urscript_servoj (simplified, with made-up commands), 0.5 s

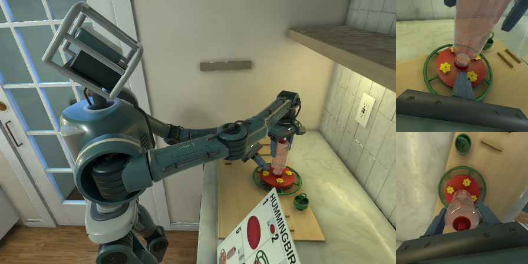R joints 93 2 -85 32 87 -95 -73, 631 -95 167, 1 -1 -100, -98 -21 0, 69. L joints 43 8 -41 75 -125 54 -27, 602 -55 59, 42 -70 -58, -86 -51 0, 0. Torso joints 475. Base. Camera 134 -697 687, 23 83 -50, 95 -30 -6
right: servoj([1.6162, 0.0426, -1.4837, 0.5536, 1.5116, -1.6545, -1.2755])
right: rq_move(96)
left: servoj([0.7586, 0.1423, -0.7111, 1.3028, -2.1805, 0.9398, -0.4632])
left: rq_move(255)
set_torso([0.475])
set_base([0.000, 0.000, 0.0000])

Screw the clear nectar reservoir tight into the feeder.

right: servoj([1.6041, 0.0309, -1.4371, 0.5306, 1.4683, -1.6702, -2.3884])
left: servoj([0.7589, 0.1408, -0.7149, 1.2906, -2.1813, 0.9432, -0.4661])
set_base([0.000, 0.000, 0.0002])
